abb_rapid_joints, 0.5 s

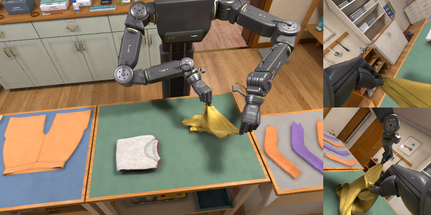R joints 52 23 -84 122 -7 -75 73, 460 67 950, 44 20 -87, 80 36 48, 0, tips 12 33 105, 14 45 106, 6 38 53, -9 36 47, -18 35 43. L joints 87 43 -96 88 61 -37 36, 656 143 998, 21 -10 -97, -88 41 -23, 0, tips 13 -33 105, 14 -45 106, 5 -38 53, -9 -36 47, -18 -35 43. Torso joints 746. Base. Camera 1080 -178 1695, -64 3 -77, 9 99 -4
T_ROB_R: MoveAbsJ [51.9,23.5,-84.0,122.0,-7.2,-75.4,72.7], vmax, fine, tool0;
T_ROB_R: g_MoveTo 0.0;
T_ROB_R: Set_thumb [12.4,32.7,105.5];
T_ROB_R: Set_index [13.7,44.5,105.8];
T_ROB_R: Set_middle [5.5,37.9,52.9];
T_ROB_R: Set_ring [-8.5,35.9,46.8];
T_ROB_R: Set_little [-18.1,34.6,42.9];
T_ROB_L: MoveAbsJ [86.9,42.9,-95.5,88.4,60.9,-37.0,35.8], vmax, fine, tool0;
T_ROB_L: g_MoveTo 0.0;
T_ROB_L: Set_thumb [12.9,-33.4,105.4];
T_ROB_L: Set_index [13.8,-45.3,106.1];
T_ROB_L: Set_middle [5.4,-38.0,52.6];
T_ROB_L: Set_ring [-8.5,-36.3,47.1];
T_ROB_L: Set_little [-18.5,-35.4,42.7];
Set_torso [745.9];
Set_base [0.0,0.0,0.0];

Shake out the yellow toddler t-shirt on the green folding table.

T_ROB_R: MoveAbsJ [65.6,28.5,-82.7,131.1,8.0,-81.5,74.6], vmax, fine, tool0;
T_ROB_R: Set_thumb [14.6,55.7,95.9];
T_ROB_R: Set_index [18.0,23.4,95.8];
T_ROB_R: Set_middle [5.5,37.2,53.5];
T_ROB_R: Set_ring [-9.0,35.4,47.2];
T_ROB_R: Set_little [-17.6,34.2,43.3];
T_ROB_L: MoveAbsJ [90.1,46.0,-94.0,93.6,61.0,-39.4,37.2], vmax, fine, tool0;
T_ROB_L: Set_thumb [15.0,-55.1,96.2];
T_ROB_L: Set_index [17.7,-23.4,96.5];
T_ROB_L: Set_middle [5.4,-37.5,52.8];
T_ROB_L: Set_ring [-9.0,-35.8,46.6];
T_ROB_L: Set_little [-18.2,-35.4,42.6];
